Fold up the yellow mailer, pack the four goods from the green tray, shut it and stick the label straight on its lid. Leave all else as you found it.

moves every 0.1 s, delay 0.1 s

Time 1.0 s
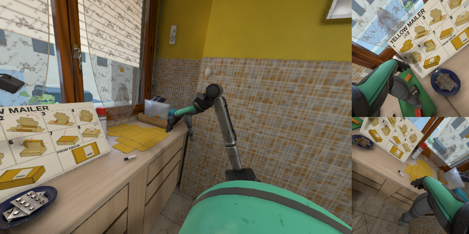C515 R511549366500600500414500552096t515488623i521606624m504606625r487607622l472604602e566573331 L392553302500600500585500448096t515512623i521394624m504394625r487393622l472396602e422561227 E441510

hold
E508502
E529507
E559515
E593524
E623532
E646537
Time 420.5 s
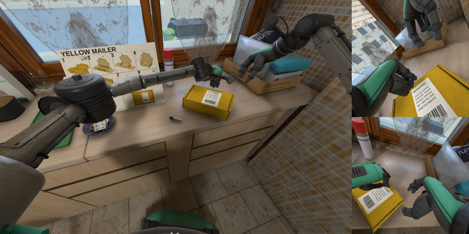C546 R574562370469595493505509599050t515514624i524579626m506579626r490540566l479540559e603549273 L545575379523592531444539426014t512468622i529439628m504439627r490459560l478461554e442540307 E506540

L453473493501505499500t501514500i498489499m501487499l500500502e449486494
L452475494501505499500t502505501i498492498r500500502l500500502e450488490
L451477494501504499500t502500501i497494497m501498499e452491487
L454478493501504499500i498496498r500500501e458492486
L470486495500503499500t501499501e472495489
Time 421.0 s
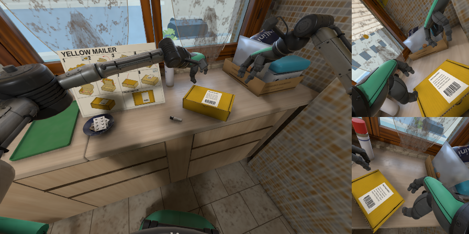C546 R574562370469595493505509599050t515514624i524579626m506579626r490540566l479540559e604550273 L522562376527591532440542432052t513488623i526420627m505420626r490459565l478461559e417535302 E506540

L488493498i499501499
Lm501500500
hold
Lt501499501
Li499500500
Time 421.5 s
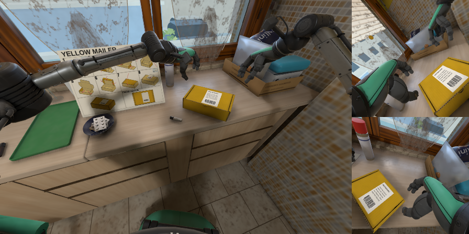C546 R574562370469595493505509599050t515514624i524579626m506579626r490540566l479540559e603549273 L517560375529591531439542433051t514487624i524421626m506420626r490460566l478461559e415534301 E506540

hold
hold
hold
hold
hold
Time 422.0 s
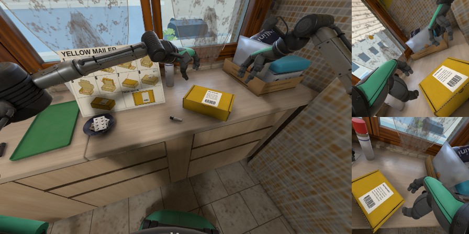C546 R574562370469595493505509599050t515514624i524579626m506579626r490540566l479540559e604549273 L517560375529591531439542433050t515486625i524420626m506420626r490460566l478461559e415534301 E506540

hold
hold
hold
hold
hold
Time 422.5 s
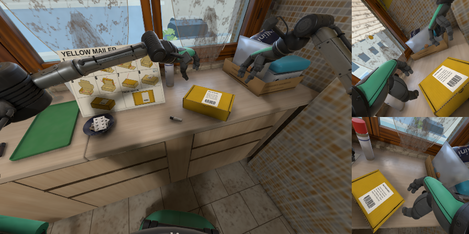C546 R574562370469595493505509599050t515514624i524579626m506579626r490540566l479540559e604549273 L517560375529591531439542433050t515486625i524420626m506420626r490460566l478461559e415534301 E506540

done
